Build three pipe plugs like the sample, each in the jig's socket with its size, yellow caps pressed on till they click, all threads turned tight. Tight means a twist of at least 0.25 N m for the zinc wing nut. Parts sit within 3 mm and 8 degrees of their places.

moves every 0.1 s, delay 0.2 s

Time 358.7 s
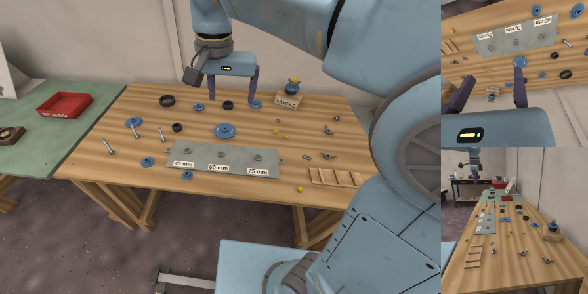C549 R503557341500600501401500513072e545516272

hold
R500498500
R500493500e500493500
R500486500e500485500
R500480500e500480500
R500476500e500479500
R500475500e500479501
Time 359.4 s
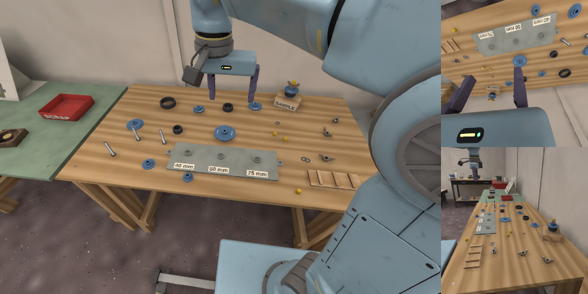C549 R503557341500600501401500513072e545517272

R500477500e500479500
R500479500e500479500
R500479500e500479500
R500480500e500480500
R500480500e500480500
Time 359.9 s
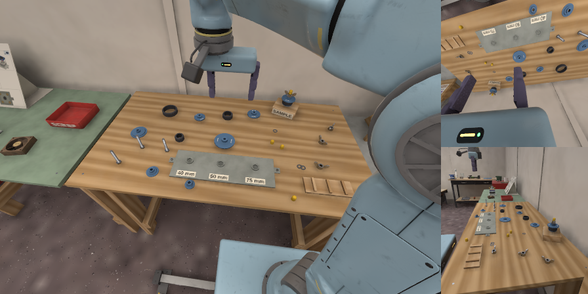C549 R503556341500600501401500513072e545516272

R500480500e500480500
R500480500e500480500
R500481500e500480500
R500481500e500480500
R500483500e500479499
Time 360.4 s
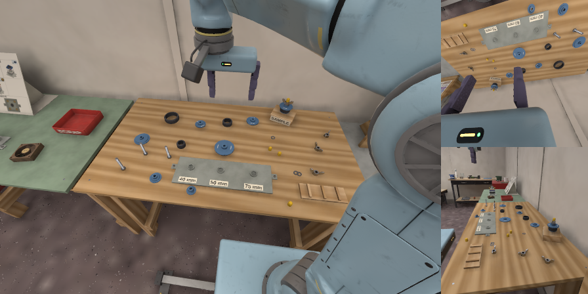C549 R503555341500600501401500513072e545516272

R500490500e500483499
hold
hold
hold
hold
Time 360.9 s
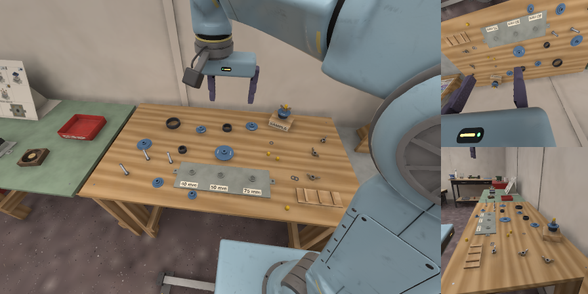C549 R503558341500600501401500513072e545516272

hold
B500502500
B500511500
B500526500
B500541500
B500549501
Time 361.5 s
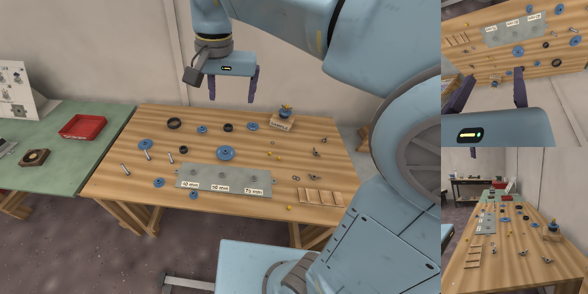C549 R503557341500600501401500513072e545516272

B500550501
B500543500
B500531500
B500515500
hold
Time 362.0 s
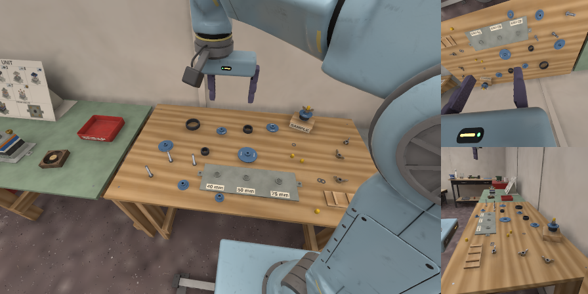C549 R503557341500600501401500513072e547516271

hold
hold
hold
hold
R500492500
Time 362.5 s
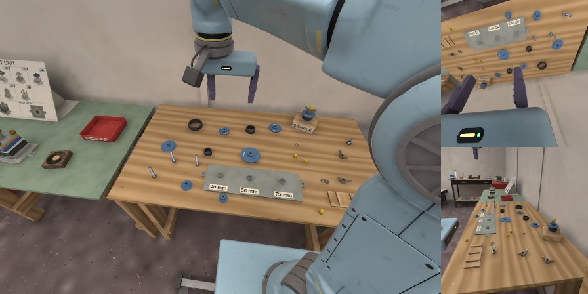C549 R503557341500600501401500513072e545516272

R498488501500499500460
R493507508500494500460
R487532515500490500460
R484548518500488500460
R483553517500486500471
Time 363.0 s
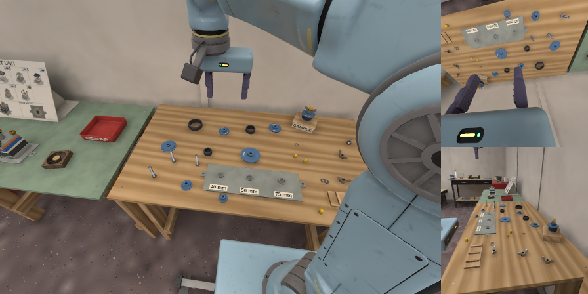C549 R501558344500600501400500507057e543516274

R483555518500486500500
R483555519500487501500
R483555518500487501500
R483555518500486500500
R483555518500486500500
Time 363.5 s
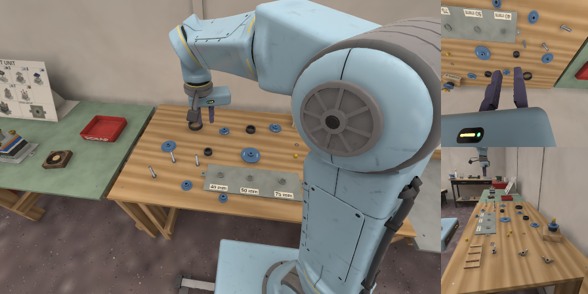C549 R490591355500600500402500479021e533521288

R483555518501487501500
R483556518501487501500
R483555518500487500500
R484553518500487500500
R486549516500489501500
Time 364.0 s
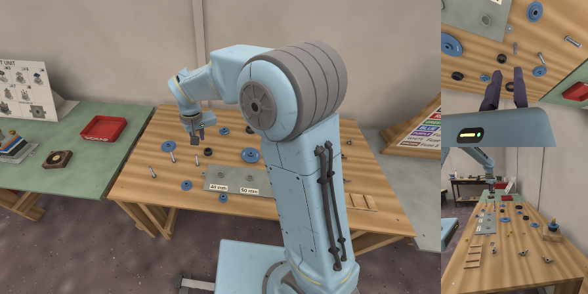C549 R481621365500600500411500454021e522532306

R491536509501493501500
R496522504
R499510500501499500500
R500504501
hold
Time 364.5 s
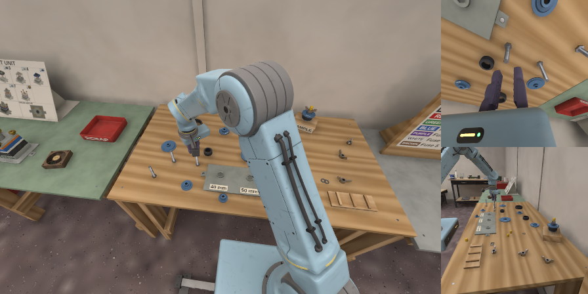C549 R477638369500600500417500445021e517540315

hold
R504506500
R507512499
R506516499
R502518500
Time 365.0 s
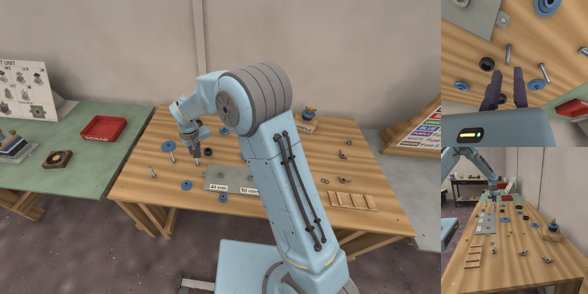C549 R479641369500600500417500444021e517541316

R500520500
R500520500
R500516500
R500510500
R502505501
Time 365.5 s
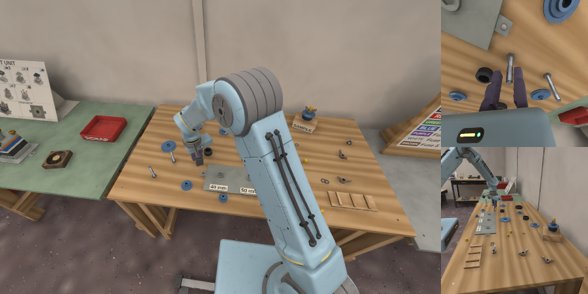C549 R479650369500600500417500444021e515545319

hold
R502500501
R501499501500500500478
hold
R500500500
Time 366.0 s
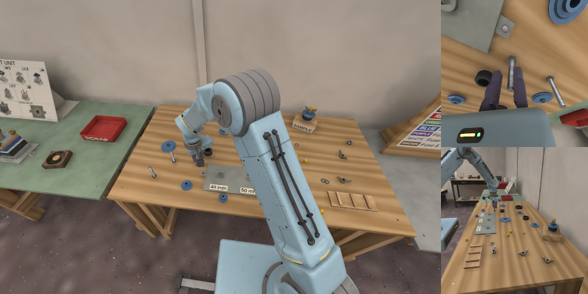C549 R480652369500600500417500444021e515546320

hold
hold
hold
hold
hold
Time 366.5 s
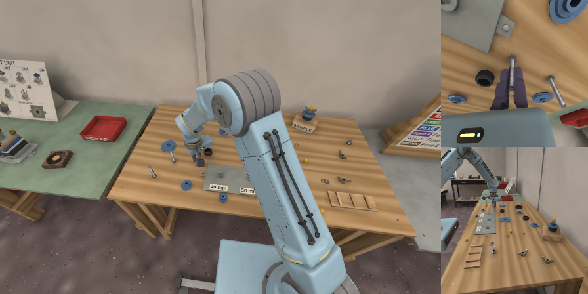C549 R480652370500600500417500444008e515546320

R500493500
R504485498500498500500
R520484489500491500500
R536487480500484500500
R544490476500481501500
R543492476500480500500
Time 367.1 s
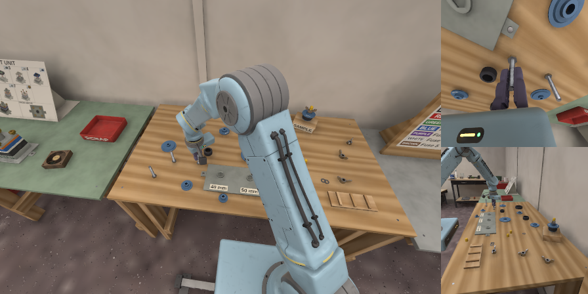C549 R486647366500600500422500437008e522539316

R533495482499485500500
R521497488499490500500
R510499495
hold
hold
